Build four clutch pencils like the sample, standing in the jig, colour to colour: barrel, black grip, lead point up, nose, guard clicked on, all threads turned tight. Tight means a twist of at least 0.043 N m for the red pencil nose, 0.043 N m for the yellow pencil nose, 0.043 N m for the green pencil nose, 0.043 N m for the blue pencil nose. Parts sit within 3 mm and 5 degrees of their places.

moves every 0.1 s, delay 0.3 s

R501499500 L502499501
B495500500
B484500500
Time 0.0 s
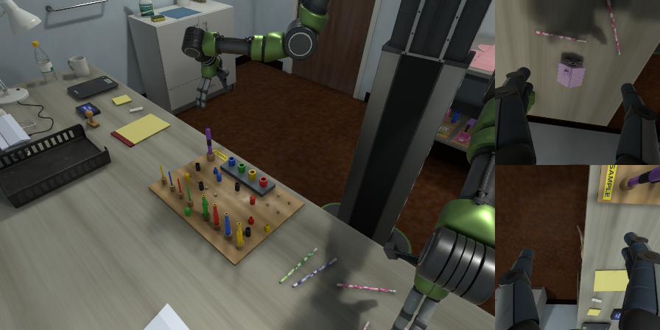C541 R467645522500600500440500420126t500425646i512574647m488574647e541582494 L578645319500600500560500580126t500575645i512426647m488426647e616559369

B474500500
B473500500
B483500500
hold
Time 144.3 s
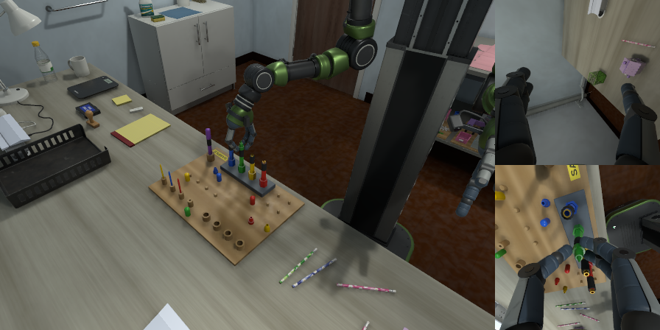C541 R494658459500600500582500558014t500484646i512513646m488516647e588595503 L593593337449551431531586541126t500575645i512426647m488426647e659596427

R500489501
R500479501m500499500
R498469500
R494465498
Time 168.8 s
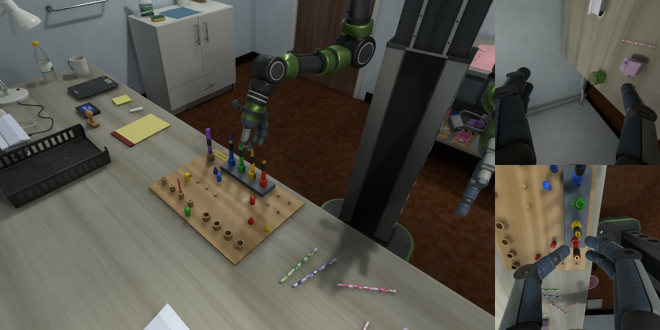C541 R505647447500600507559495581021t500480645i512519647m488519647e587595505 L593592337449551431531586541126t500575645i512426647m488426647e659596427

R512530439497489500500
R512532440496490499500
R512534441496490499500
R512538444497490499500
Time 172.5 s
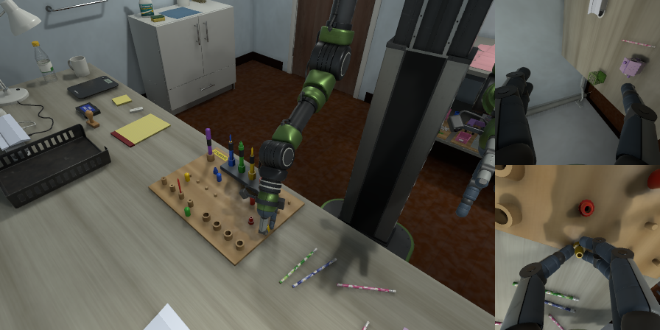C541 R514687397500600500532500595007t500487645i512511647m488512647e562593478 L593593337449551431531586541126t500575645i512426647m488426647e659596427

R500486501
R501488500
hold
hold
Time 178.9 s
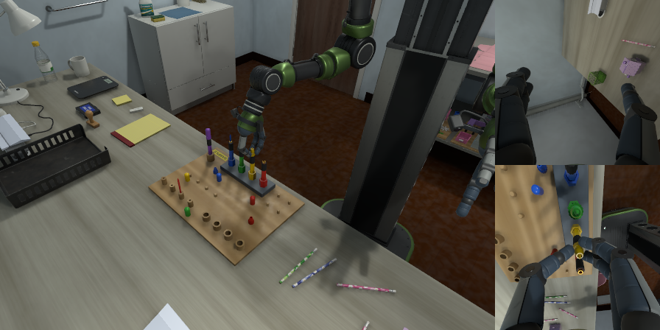C541 R503656450503600504572495570007t500487645i512510646m488511647e587595505 L593593337449551431531586541126t500575645i512426647m488426647e659596427

Rt500506498i500495498
R501501501499499501500t500503499i500497499m500497499
R502501501498498503500t500501500i500499500m500499500
R503501502497490503500t500499500i500501500m500501500
R503501502498473502500t500497500i500503500m500503500
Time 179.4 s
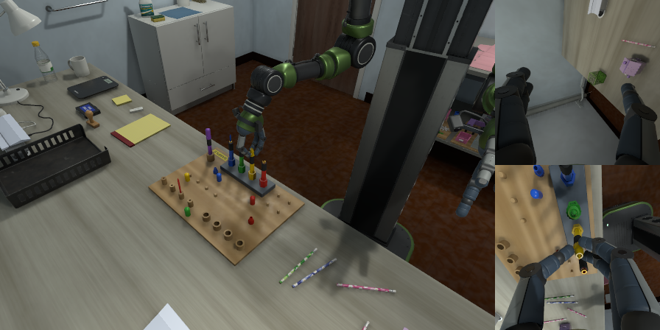C541 R503656449503600503575496566007t500487645i512510646m488511647e587594505 L593593337449551431531586541126t500575645i512426647m488426647e659596426

R502502502499457500500t500496500i500504500m500504500
R501501501499444500500t500495500i500506500m500506500
R500500500499435499500
R500499499499428499500t500499500
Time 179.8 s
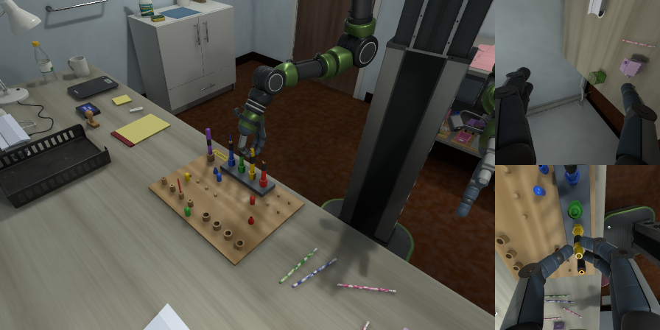C541 R503656450500600501567499574010t500485645i512512647m488513647e589594506 L593593337449551431531586541126t500575645i512426647m488426647e659596427

R500499500499425499500m500501500
R500499500499424499500
R500499501499426498500t500502500i500498500m500498500
R501499501500442498500t500505500i500495500m500495500
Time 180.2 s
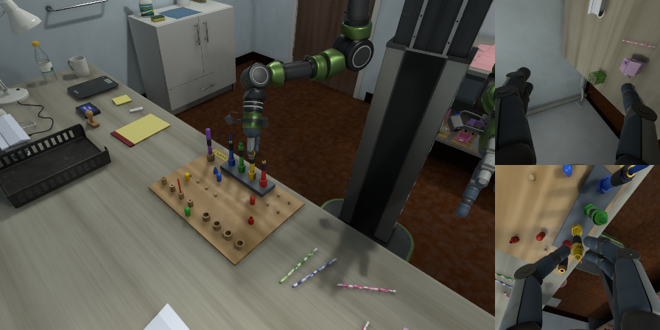C541 R504657450500600501502499600020t500481645i512517647m488518647e583595501 L593593337449551431531586541126t500575645i512426647m488426647e659596426

R501499501500466499500m500495500
R501500501500503499500t500505500i500495500m500495500
R500500501500538500500t500505500i500495500m500495500
R501500501500562500500t500500499i500495500m500499500
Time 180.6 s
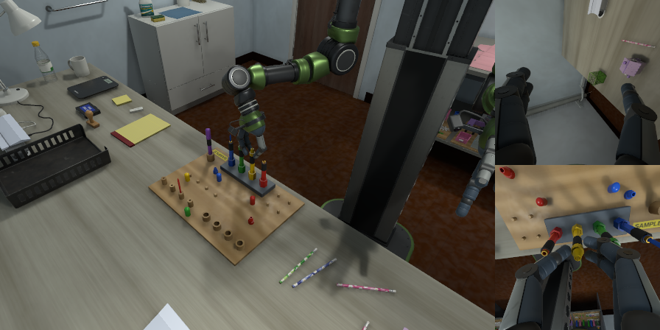C541 R503657450500600500427500568016t500483645i512516647m488517647e570596495 L593593337449551431531586541126t500575645i512426647m488426647e659596427

R501499500500573501500t500501499i500499499m500498499
R501500500500576501500t500505498i500498499m500496498
R501500500500577501500t500509497i500497498m500494498
R501500500500572502500
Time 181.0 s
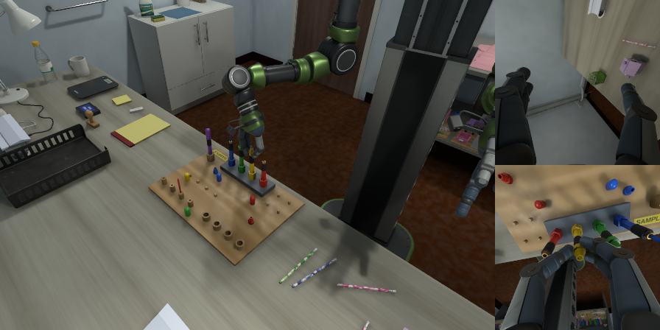C541 R503657450500600501446500584009t500486646i512511647m488513647e573596497 L593593337449551431531586541126t500575645i512426647m488426647e659596427

R500499500499565502500i500496498
R500499500499557503500t500505499i500496499m500496499
R500499500499538502500t500501500i500499500m500498500
R500499499500515502500t500499500i500501500m500501500
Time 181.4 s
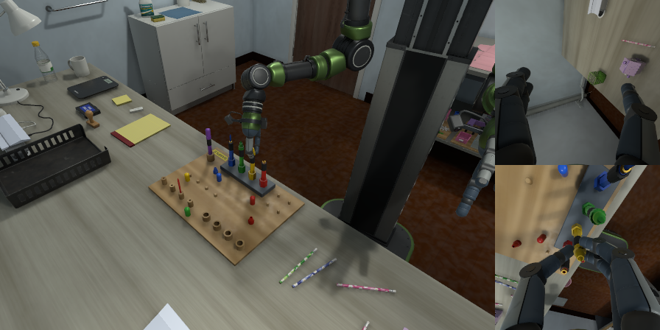C541 R504658450501600501530498595007t500488645i512511646m488513647e586595502 L593593337449551431531586541126t500575645i512426647m488426647e659596427

R500499500500486500500t500498500i500502500m500502500
R500499500500464500500t500497500i500503500m500503500
R501499501500447499500t500496500i500504500m500504500
R501499501499436500500i500504500
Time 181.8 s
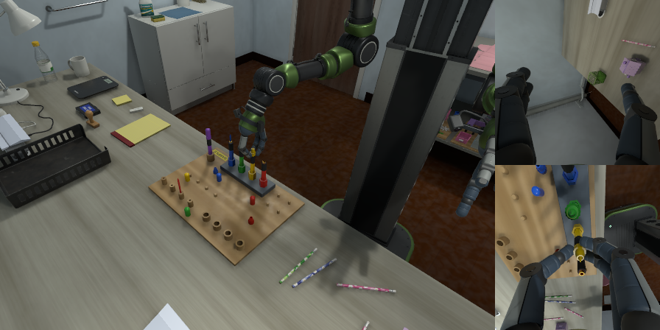C541 R503657450500600500573500569009t500487646i512512647m488513647e589594506 L593593337449551431531586541126t500575645i512426647m488426647e659596427

R500499500499429499500
R500499500499426499500t500498500i500502500
R500498500499425499500m500500499
R500498501499425499500i500501500
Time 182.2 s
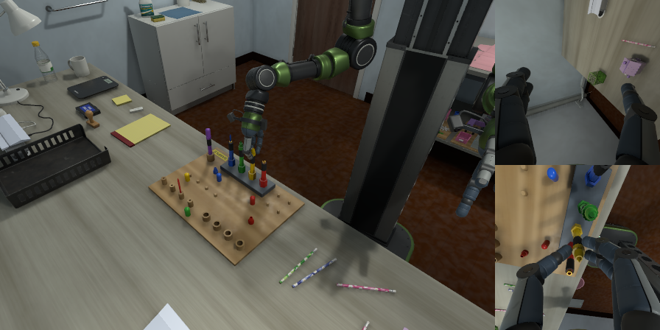C541 R504657450500600501529499596016t500483646i512516647m488517647e586595503 L593593337449551431531586541126t500575645i512426647m488426647e659596426

R500498501499435499500t500505500i500495500m500494500
R501499500500457498500m500495500
R501499500501491499500t500505500i500495500m500495500
R501500501501528500500t500505500i500495500m500494500
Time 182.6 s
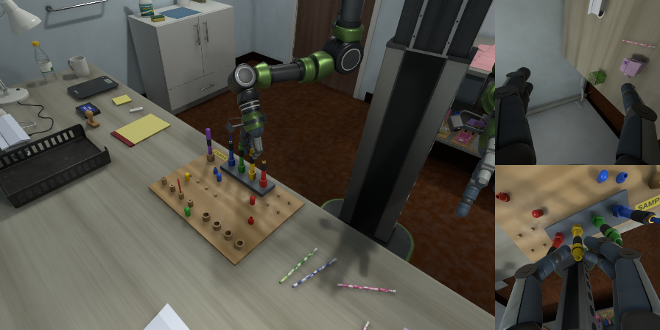C541 R504657450499600500446499584019t500481646i512517647m488517646e574596497 L593593337449551431531586541126t500575645i512426647m488426647e659596427

R501500501500556500500t500500499i500495500m500499500
R501500501500571501500i500495500
R501500501500576501500t500504498i500498499m500497498
R501500500500577501500t500509497i500498498m500494497
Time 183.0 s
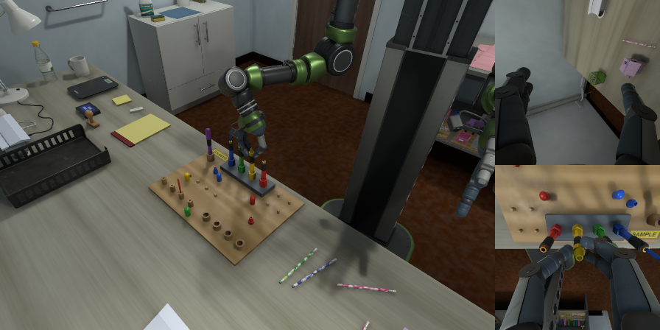C541 R503657450500600501426499568009t500486646i512512647m488513647e570596495 L593593337449551431531586541126t500575645i512426647m488426647e659596427

R500500500499574502500t500510497i500498498m500494498
R500499500499568502500i500496498
R500499500499561503500t500506498
R500499499499544502500t500502499i500498499m500497499
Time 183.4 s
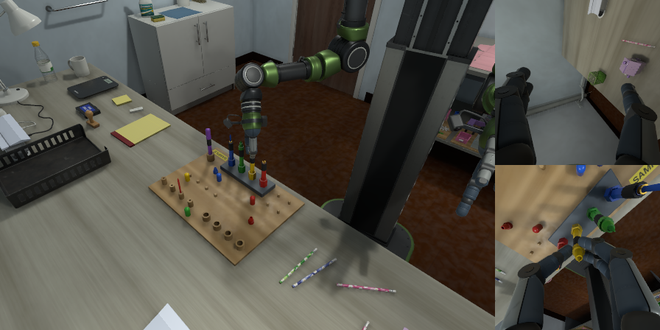C541 R503658450501600502502498600008t500486645i512510647m488512646e582595500 L593592337449551431531586541126t500575645i512426647m488426647e659596427

R500499499499523502500t500499500i500501500m500500499
R500499500500494501500t500498500i500502500m500501500
R501499501500469500500t500497500i500503500m500503500
R501499501500451500500t500496500i500504500m500504500
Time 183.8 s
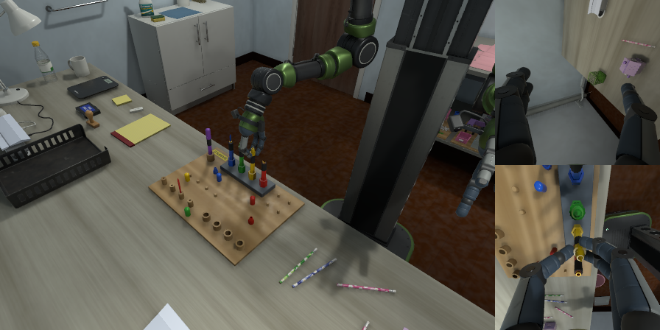C541 R503658450501600501569499573007t500487645i512511646m488513647e589594506 L593593337449551431531586541126t500575645i512426647m488426647e659596427

R501499500499439499500
R500499500499431499500i500504500m500503500
R499498500499426499500t500499500
R500498500499425499500t500499500
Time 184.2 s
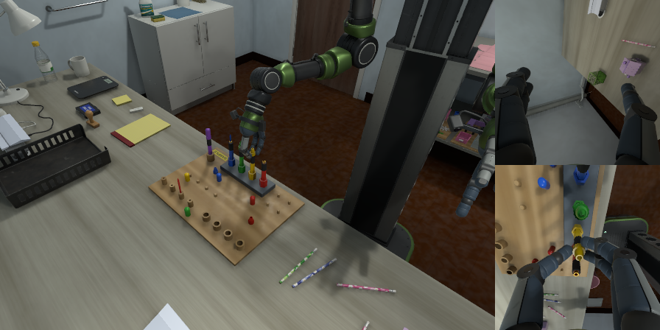C541 R504657450500600501551499586013t500484645i512514646m488515647e588594504 L593593337449551431531586541126t500575645i512426647m488426647e659596426

R500499500499425499500
R501499501499430499500t500504500i500495500m500495500
R501499501500451499500i500495500
R501498501500479499500t500504500m500495500
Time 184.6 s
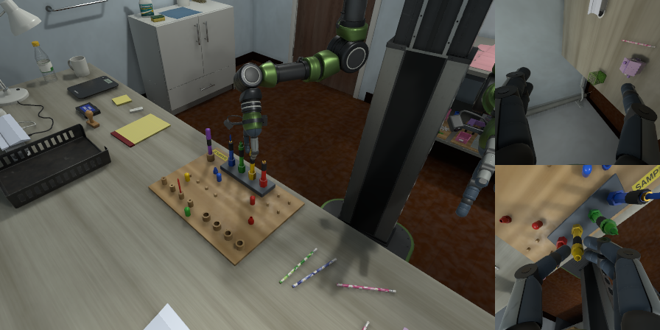C541 R503657450500600501471499596019t500482645i512517646m488518647e578596499 L593593337449551431531586541126t500575645i512426647m488426647e659596427

R501499501501518499500t500504500i500495500m500495500
R501500501501549500500t500502500i500495500m500497500
R501500501500568500500t500499500i500495500m500500499
R501500500500575501500t500502500i500499500m500497499
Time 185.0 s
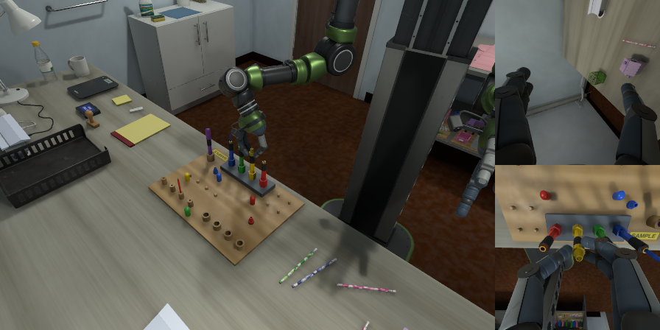C541 R503657450500600500420500560011t500485645i512513646m488514647e569596495 L593593337449551431531586541126t500575645i512426647m488426647e659596427

R501500500500576501500t500506498i500499499m500495498
R501500500500575502500t500509497i500497498m500493498
R500500500499570502500
R500499500499564503500i500495498
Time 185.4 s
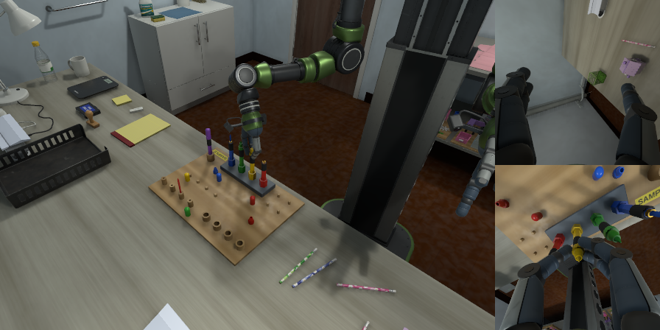C541 R503657450501600501473499596009t500485646i512510647m488513647e578596498 L593592337449551431531586541126t500575645i512426647m488426647e659596427

R499499500499550503500
R500499499499531502500
hold
hold
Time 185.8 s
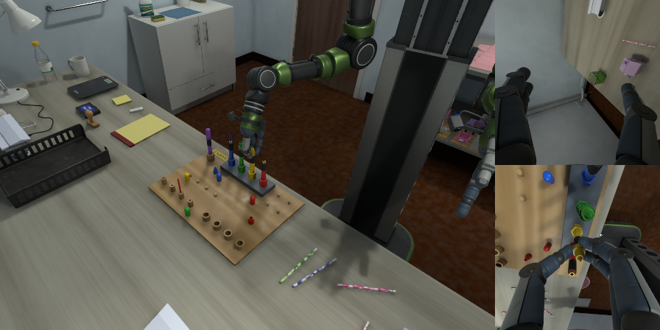C541 R503658450501600501554498584007t500487645i512510646m488512647e588594504 L593593337449551431531586541126t500575645i512426647m488426647e659596427

hold
hold
R500499501500499501500t500504499i500497499m500496499
R501498500500495500500t500501500i500499500m500499500
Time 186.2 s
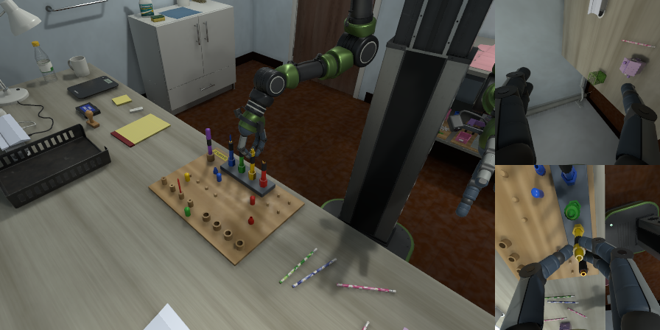C541 R503658450500600500575500567007t500487645i512510646m488512647e589594506 L593593337449551431531586541126t500575645i512426647m488426647e659596427

R501498501500480500500t500499500i500501500m500501500
R501499500500462499500t500497500i500503500m500503500
R501499501500446500500t500496500i500504500m500504500
R500499500499436500500t500495500i500506500m500505500
R500499500499429500500t500497500
